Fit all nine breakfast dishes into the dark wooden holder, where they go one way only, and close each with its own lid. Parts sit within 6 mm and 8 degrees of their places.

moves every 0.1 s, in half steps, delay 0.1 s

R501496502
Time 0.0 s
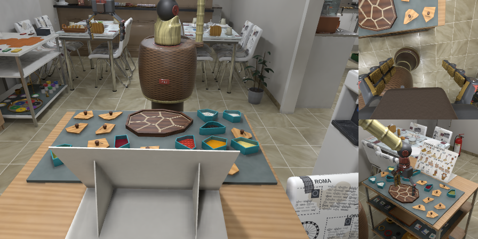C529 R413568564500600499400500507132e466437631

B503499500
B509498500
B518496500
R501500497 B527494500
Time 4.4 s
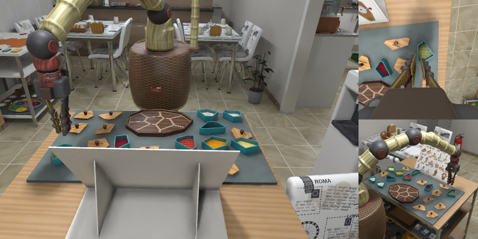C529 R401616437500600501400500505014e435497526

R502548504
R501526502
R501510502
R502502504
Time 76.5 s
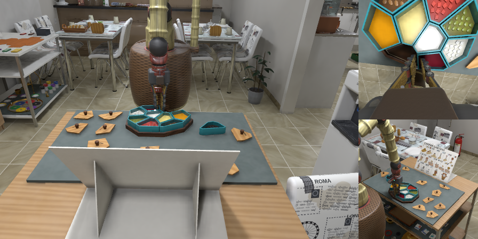C529 R478633522501600500402500482015e476465556

R498468501
R504470498500504500500
R514476492500512500500
R527486483500522500500
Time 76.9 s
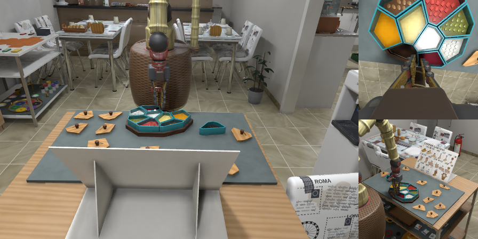C529 R478629522501600499402500482015e476461560

R542492472500532500500
R557496461500544500500
R572498450500556500500
R583498445500566500500
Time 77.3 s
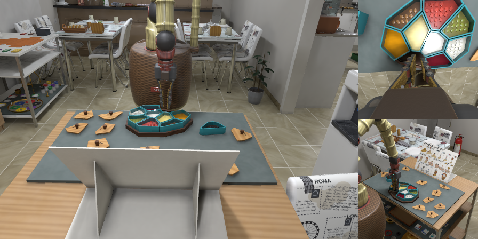C529 R485626517500600499400500501015e481462559

R587496441499570498500
R589496440499572498500
R591498439499574498500
R593498438499574498500
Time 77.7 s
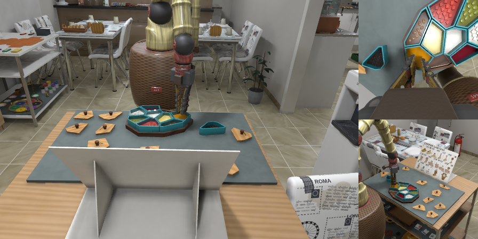C529 R503627505500600500412500547015e491466554

R591496439499572498500
R586496443498568496500
R578496449497562497500
R562500459497552499500
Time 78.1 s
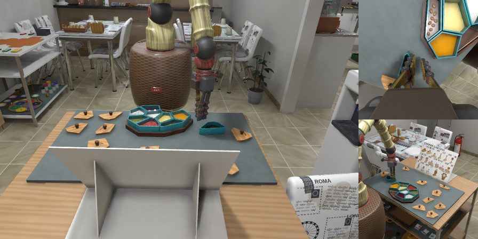C529 R525627491500600500452500588015e502472548

R549502467499540498500
R532508479499528498500
R517510488499516498500
R505512498
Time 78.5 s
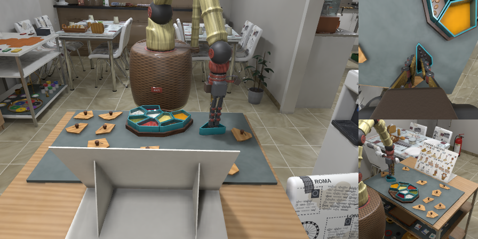C529 R537628483500600500481500598015e508478544

R500508500497502499500
R499504503
R499500503499500498500
hold
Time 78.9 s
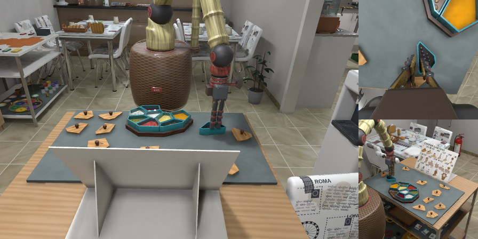C529 R538630482500600499484501599015e509480543

hold
hold
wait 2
R496494502
hold
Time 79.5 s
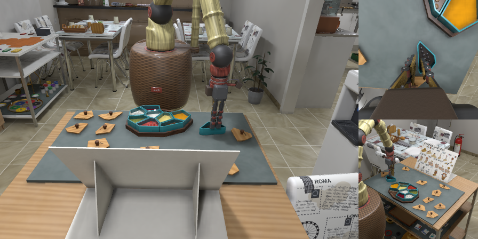C529 R538631482501600499484501599015e509480543

R496496502
hold
hold
R499500503
R499506503
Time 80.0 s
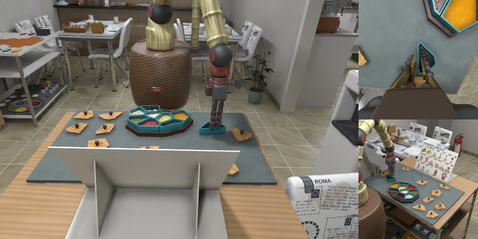C529 R538631482501600499484501599015e508480543

R499516503
R499520503500500500485
R499516503
R499510503
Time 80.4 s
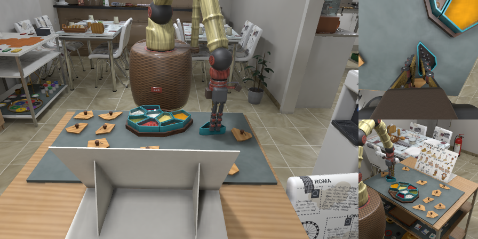C529 R538634483501600500484500599015e509482542

hold
hold
R498496501
hold
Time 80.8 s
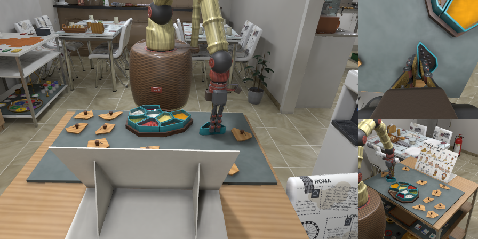C529 R538636483501600500484501599005e509483541

hold
hold
hold
R498488501
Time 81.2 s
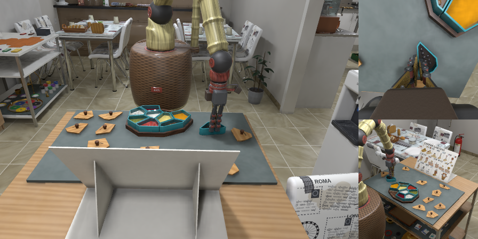C529 R538636482501600500484500599003e510483541

R497478503500498500500
R493458508500490500500
R485444516500478500500
R475434522500462500500
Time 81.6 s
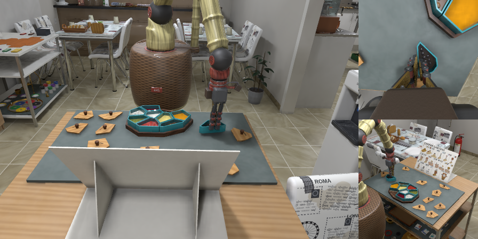C529 R537632483501600500481500598003e509481543

R467440533500448500500
R459456541500432500500
R451476546503418501500
R444490552503410501500
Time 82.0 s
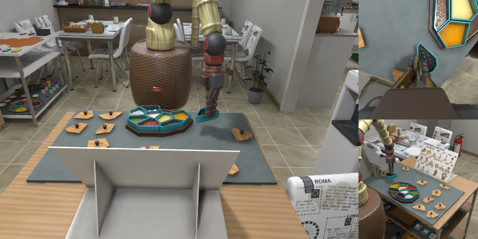C529 R531621489501600499447502585003e503470550

R441494553503404501500
R440494556501402502500
R441494558501402502500
R442496557501402502500
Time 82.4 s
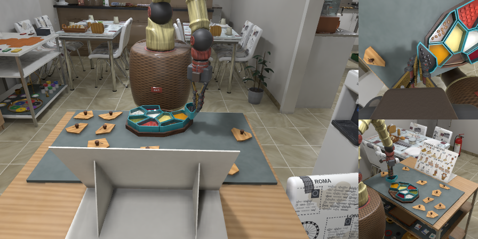C529 R520620498501600500409501541003e497465556

R442496557501402502500
R442496555500402500500
R442496555500402500500
R443496554500406500500
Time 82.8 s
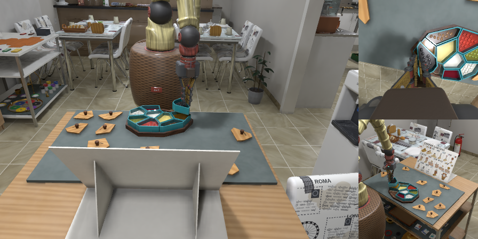C529 R507620511500600499407500463003e491460562

R446496551501410502500
R454496545501422502500
R463496534501438502500
R472498526500456500500
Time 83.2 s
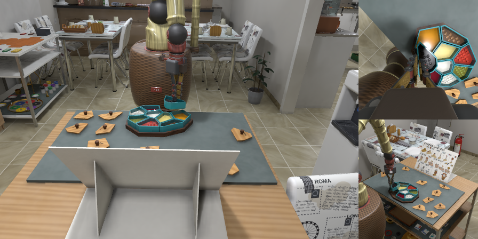C529 R496620521500600499448500415003e485457566

R481502517500470500500
R490506511500484500500
R494508507
R497508503
